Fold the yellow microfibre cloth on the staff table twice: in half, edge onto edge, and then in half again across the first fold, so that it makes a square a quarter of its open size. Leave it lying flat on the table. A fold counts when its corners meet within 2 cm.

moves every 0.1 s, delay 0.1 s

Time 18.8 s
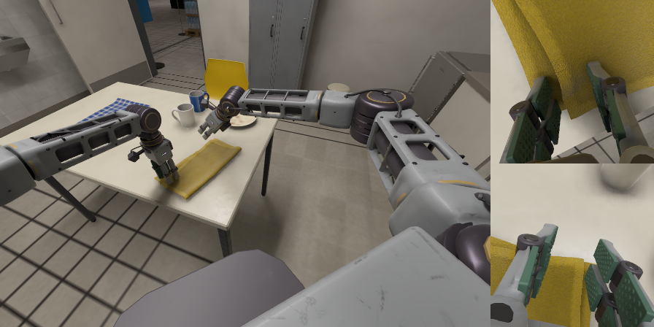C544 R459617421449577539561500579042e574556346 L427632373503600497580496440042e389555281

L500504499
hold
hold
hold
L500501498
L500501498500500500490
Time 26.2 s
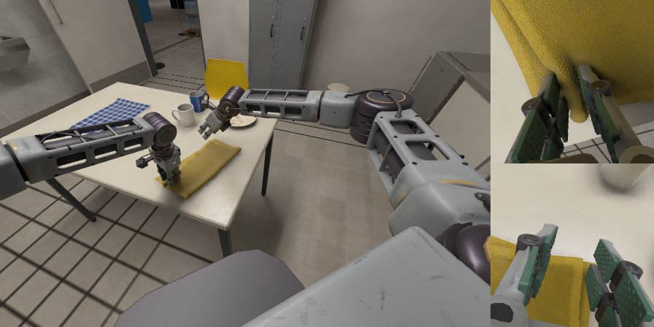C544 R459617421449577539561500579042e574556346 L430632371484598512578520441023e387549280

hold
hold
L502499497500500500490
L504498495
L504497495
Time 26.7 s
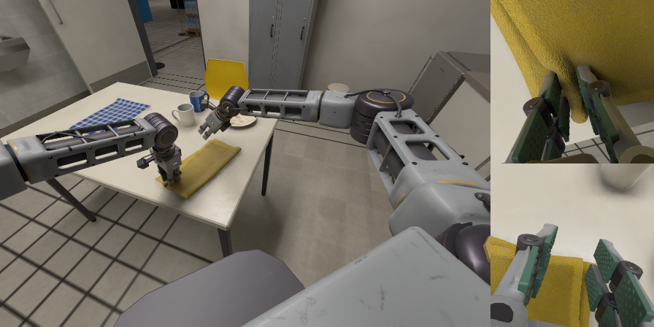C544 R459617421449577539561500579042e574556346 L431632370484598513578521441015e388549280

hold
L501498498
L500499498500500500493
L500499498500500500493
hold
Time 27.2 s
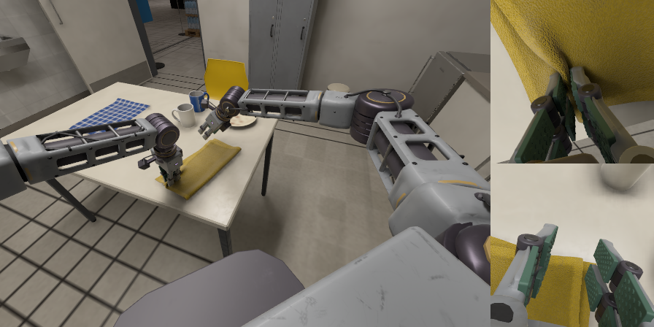C544 R459617421449577539561500579042e574556346 L431632369484598513578521441007e387548280

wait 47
L500497499
L500493500501500501500
L500488500502500502500
L500483500502500503500
L499481502502501503500e505490503
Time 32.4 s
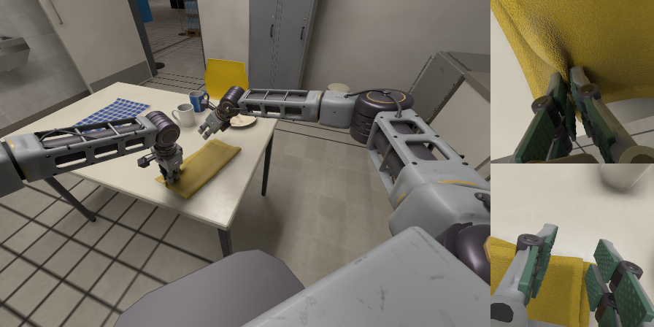C544 R459617421449577539561500579042e574556346 L432629370482597514578523441007e387547280

L497484506502502502500
L494490509501502501500
L492499510499502499500
L492506509498503497500
L494509506498502496500
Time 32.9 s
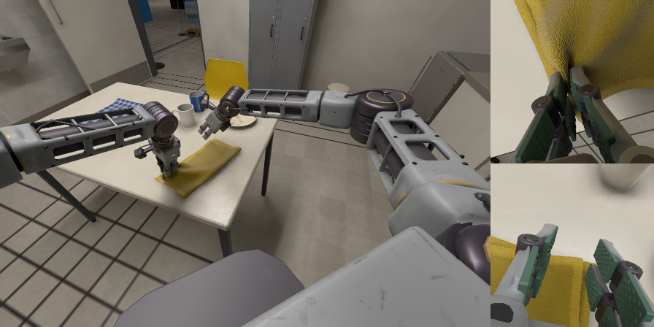C544 R459617421449577539561500579042e574556346 L429625374481597515575524439007e389544281

L496508503498501497500
L498505500
hold
hold
hold
L497503498501499500500
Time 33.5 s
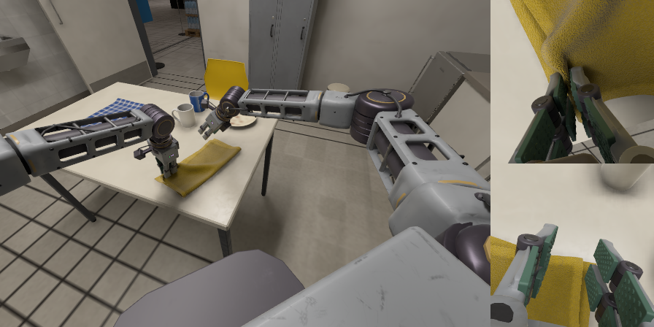C544 R459617421449577539561500579042e574556346 L428628376484598513575520437007e389548282

L495507498
L495509498500499500500
L496507499
L497504499
L498501499500500500509
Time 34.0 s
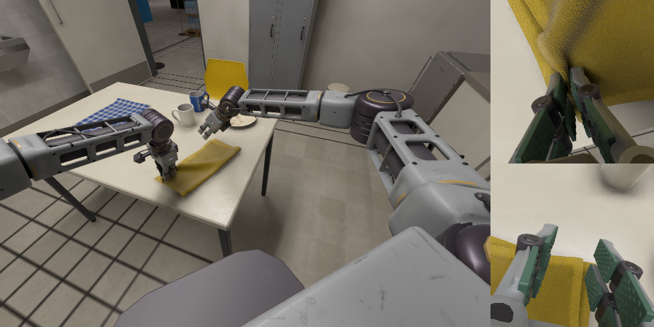C544 R459617421449577539561500579042e574556346 L426632376484598513576521438007e389550281

L498500500
L497499501500500500515
L495499502
L495499503499500499514
L494500503499500498500
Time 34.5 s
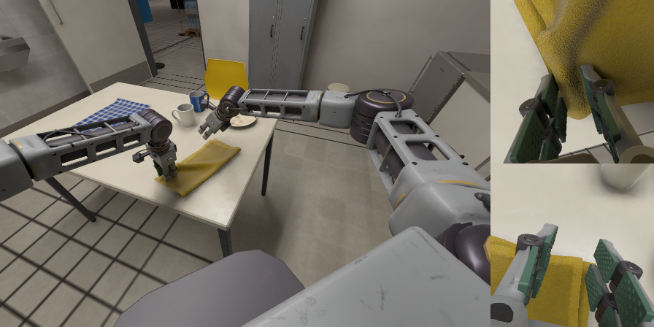C544 R459617421449577539561500579042e574556346 L424632377484598513576521438026e389550282

L494500503499500498514
L494501503499500498500
L495501502498500498500
hold
hold
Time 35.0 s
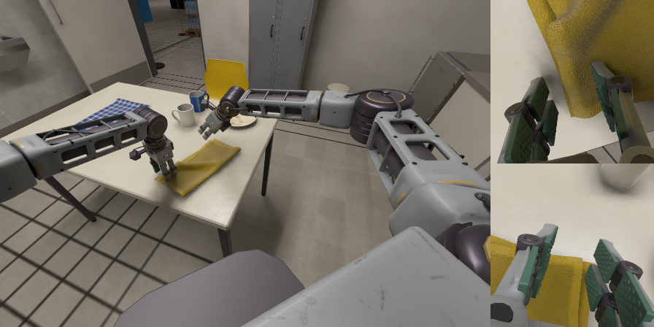C544 R459617421449577539561500579042e574556346 L422632379488599510577516438049e390552282

hold
R495509493
R491519488
R491525487 L499502499
R493522490 Le504499503
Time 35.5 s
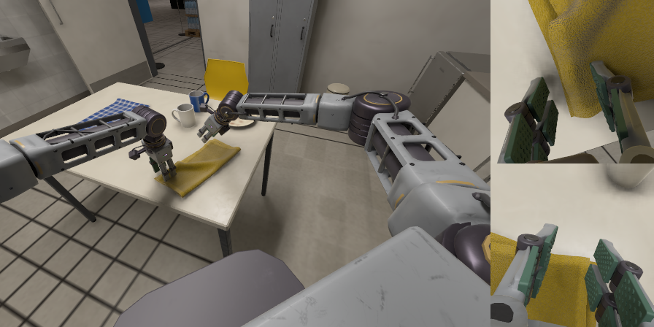C544 R457621419449577539561500579042e573558346 L422632379488599510577515438049e390552282

R496516494
R498510497 L499502499
R500504499
R500502499
R502500502
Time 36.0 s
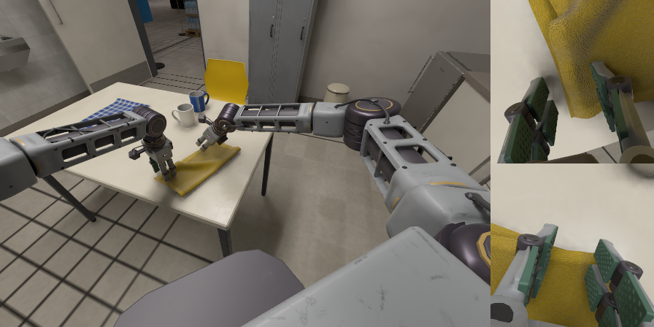C544 R455630416449576539561500579042e571561346 L421633379488599509577515438049e391551283

R504499505e496497501
R506499507e498498500
R506499507
R504499504
hold
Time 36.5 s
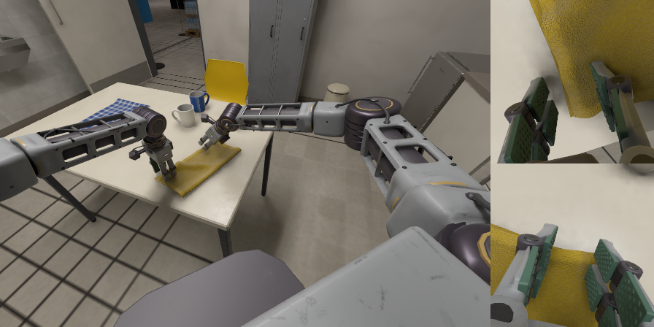C544 R457631419449577539561500579042e571561346 L421633380488599509577515438049e391552283

hold
R500499499
hold
R499499497
R498497496 L499500498
R498490496 L499491498500500500500
R498481497500500499497 L499479497500500499504
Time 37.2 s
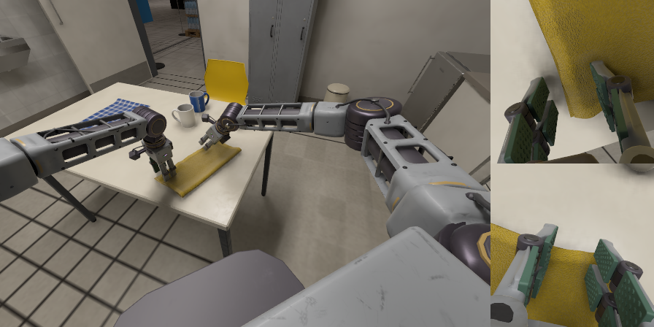C544 R458630419449577539561500579042e571561346 L421633379488599509577515438049e391551283

R500475498499500498500 L499465491500500498500
R503475498497500496500 L496456484500500497506
R506480500495501493500 L493456474501499496500
R507485502493502491497 L490462465502499495504e468481471
R508489503491502489500 L488468459502499495500
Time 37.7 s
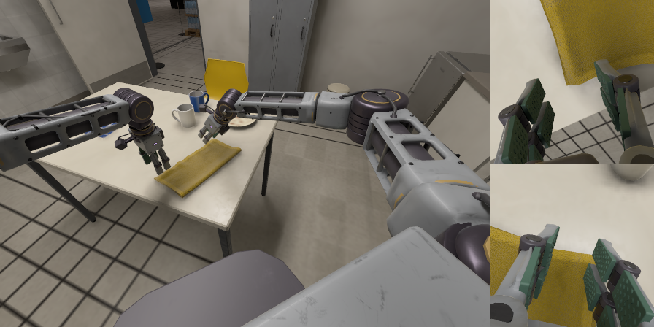C544 R459620419454581536561500579039e571556346 L420616373492599510578512438058e382544276

R509491503490502487500 L488471457502499495504
R510493504490501487500 L488473455502499494500
R511494503490501487500 L488474455502499494505
R511494503490501487500 L488476455502500494500
R511493503490500487500 L488477455502500493505e477497454
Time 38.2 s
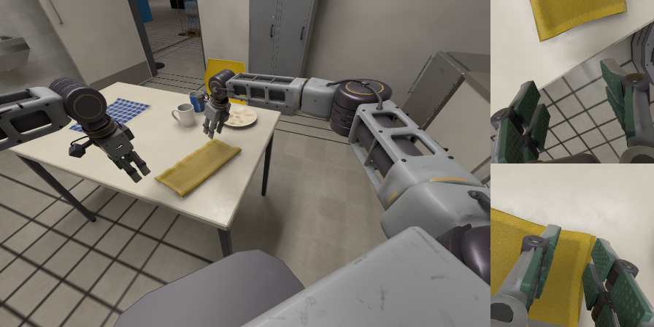C544 R464616422474594521564500577036e560552348 L414601351502599515580508440072e363538254

R511495503490500487500 L488479454502500493500e479499451
R511497503490500488500 L488482455502500493500
R509498503491500490500 L490486462502501494503
R508498501494500492500 L493490472501501496500
R505498499497500495500 L497495484500500498500
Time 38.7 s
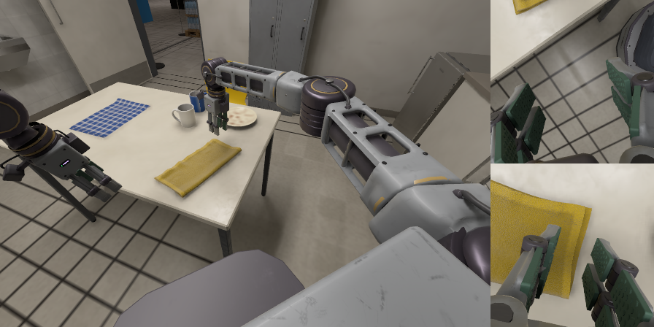C544 R470614424496600503564501577036e541551348 L408591329514597521580502440080e353539227

hold
L502498499
hold
hold
hold
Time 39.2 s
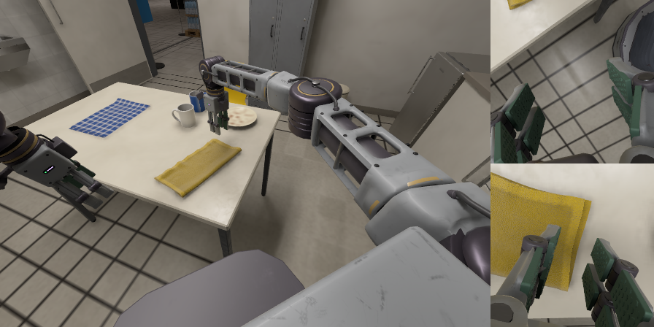C544 R471614425500600500564500577036e536551346 L407590325515597521580500440080e351540223

R502498498
R504499498
L502499500
hold
hold
